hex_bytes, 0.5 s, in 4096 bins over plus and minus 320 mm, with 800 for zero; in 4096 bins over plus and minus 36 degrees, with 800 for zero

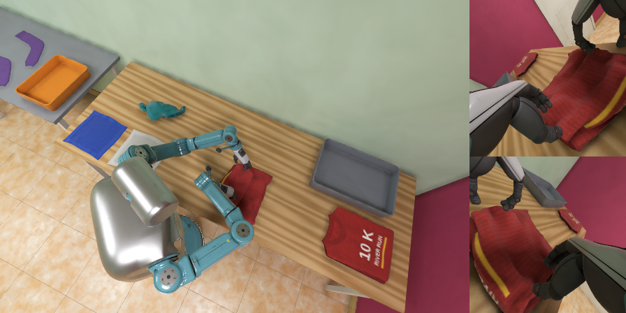R 47 1194 357, 0 100 0, 98 0 -18, 42, tips 16 18 124, 21 75 125, 4 75 126. L 128 1195 535, 0 100 0, -79 0 62, 42, tips 15 -19 124, 21 -75 125, 4 -75 125. Base. Camera 1296, 7 90 44, 100 -8 0

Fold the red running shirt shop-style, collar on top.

8008008008008008008ED80080080080080080080080080080080080080080080090880080080080080080080080080082779184E
